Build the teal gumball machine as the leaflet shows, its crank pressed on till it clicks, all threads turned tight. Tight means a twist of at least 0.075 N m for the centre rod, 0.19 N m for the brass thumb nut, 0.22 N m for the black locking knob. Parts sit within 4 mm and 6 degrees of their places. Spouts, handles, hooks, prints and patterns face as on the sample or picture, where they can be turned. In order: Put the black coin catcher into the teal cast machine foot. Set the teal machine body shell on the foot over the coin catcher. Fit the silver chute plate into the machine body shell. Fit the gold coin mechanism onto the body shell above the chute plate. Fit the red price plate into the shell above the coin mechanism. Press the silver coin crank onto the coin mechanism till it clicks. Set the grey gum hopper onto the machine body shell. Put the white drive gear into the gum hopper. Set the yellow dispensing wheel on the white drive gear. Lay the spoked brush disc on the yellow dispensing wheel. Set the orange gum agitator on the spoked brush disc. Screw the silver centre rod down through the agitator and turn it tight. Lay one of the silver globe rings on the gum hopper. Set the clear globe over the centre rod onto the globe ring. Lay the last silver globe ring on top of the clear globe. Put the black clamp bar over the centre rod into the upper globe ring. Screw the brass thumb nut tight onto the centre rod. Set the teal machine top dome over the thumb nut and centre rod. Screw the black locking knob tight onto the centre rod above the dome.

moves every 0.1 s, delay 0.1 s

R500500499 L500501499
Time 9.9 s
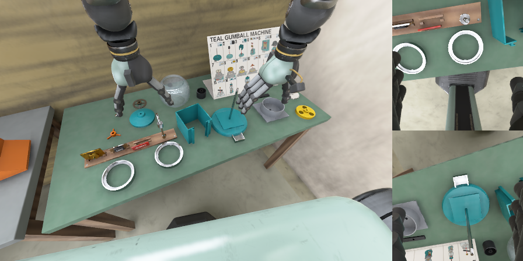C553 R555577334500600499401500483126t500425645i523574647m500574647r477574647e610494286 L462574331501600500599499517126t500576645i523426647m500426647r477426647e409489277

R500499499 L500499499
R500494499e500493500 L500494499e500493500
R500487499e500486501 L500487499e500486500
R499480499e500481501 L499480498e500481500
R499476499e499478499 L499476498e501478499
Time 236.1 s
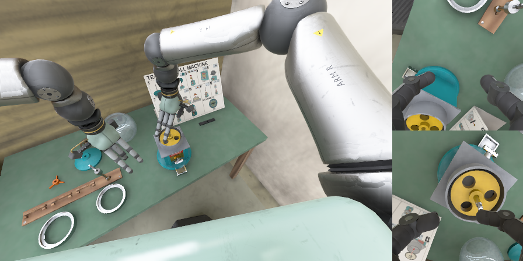C553 R480617350502600496450497413039t500471628i523602629m500528630r477596635e543521324 L429615315500600500417500556055t500538645i523397629m500465646r477398629e375519272

L508490510e509494508
R501500499 L504495504
hold
hold
hold
B501501503
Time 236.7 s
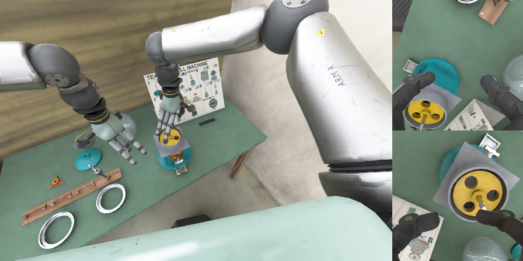C553 R481617350502600496450498413039t500471628i523602629m500528630r477596635e543521324 L431612318500600500417500556055t500538645i523397629m500465646r477398629e378517274

B506505511
R500501499 L500501500 B512510523
B518516535
B522521546
B527526556
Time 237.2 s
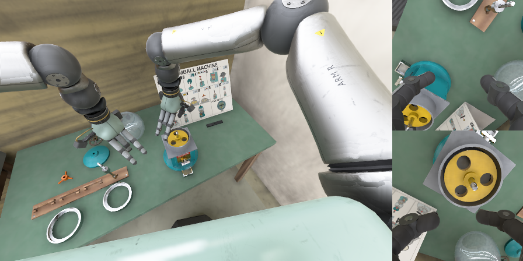C553 R480617350501600496450497413039t500471628i523602629m500528630r477596635e539521326 L431612318499600500417499556055t500538645i523397629m500465646r477398629e375517273

B530530563
B533532569
B534534572
B536536577
B534535574
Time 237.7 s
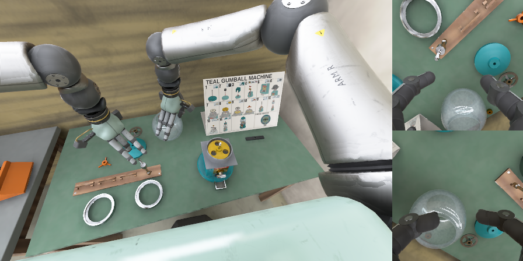C553 R480617350501600496450497413039t500471628i523602629m500528630r477596635e537521327 L431612318499600500417499556055t500538645i523397629m500465646r477398629e374517272

B534534573
B532531568
B530529563
B526525555
B522521547
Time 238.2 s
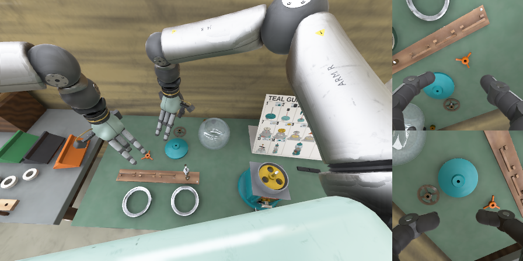C553 R481617350502600496450498413039t500471628i523602629m500528630r477596635e540521325 L431612318500600500417500556055t500538645i523397629m500465646r477398629e376517272

B517516536
B512511524
B506505513
hold
hold
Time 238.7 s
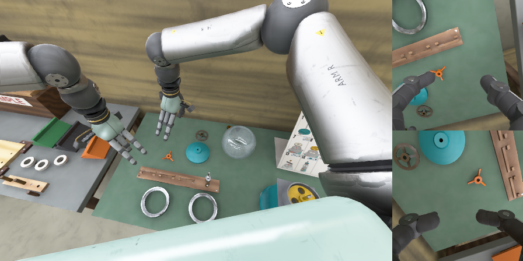C553 R481617350502600496450498413039t500471628i523602629m500528630r477596635e544521323 L431612318500600500417500556055t500538645i523397629m500465646r477398629e379517273

hold
hold
R500502500
R504506501500503500500
R508512503500506500500
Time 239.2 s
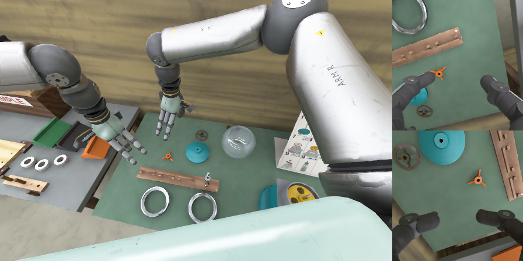C553 R481617350502600496450498414039t500471628i523602629m500528630r477596635e544522324 L431612318500600500417500556055t500538645i523397629m500465646r477398629e378517274

R512520506501510500500
R515526509501514500500
R517530510500516500500
R518532511501517500500
R518533511501517500500 L501500499
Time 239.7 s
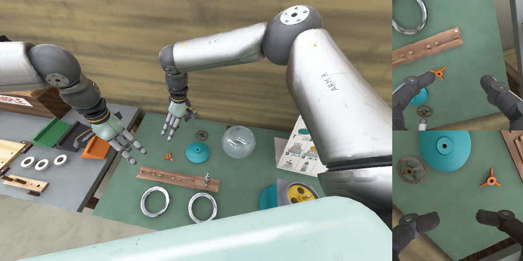C553 R488630355501600497431498428039t500471628i523602629m500528630r477596635e549532328 L431612318500600500417500556055t500538645i523397629m500465646r477398629e378517274

R518533511501517500500
R518533511501517500500
R519534512501518500500
R518532511501517500500e507519502
R519533511501517500500
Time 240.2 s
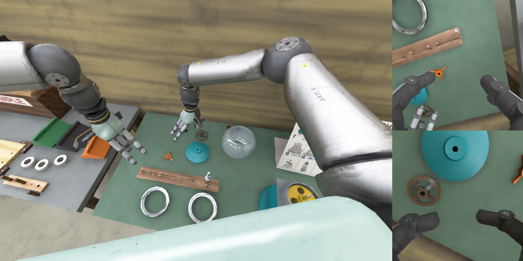C553 R498648361501600498411500455039t500471628i523602629m500528630r477596635e554544329 L431612318500600500417500556055t500538645i523397629m500465646r477398629e378517274

R518533511501517500500
R519533511501517500500
R517530510501516500500
R515527509501514500500
R511521506501510500500
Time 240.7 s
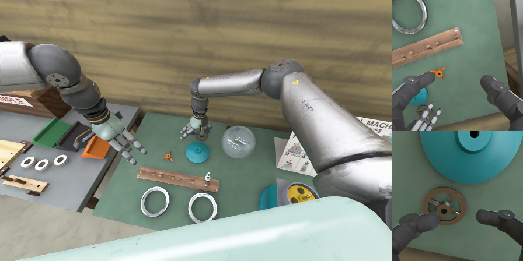C553 R507666367500600499401500485039t500471628i523602629m500528630r477596635e557557329 L431612318500600500417500556055t500538645i523397629m500465646r477398629e378517274

R508513504501506500500
R504506502501503500500
R502502500
hold
hold
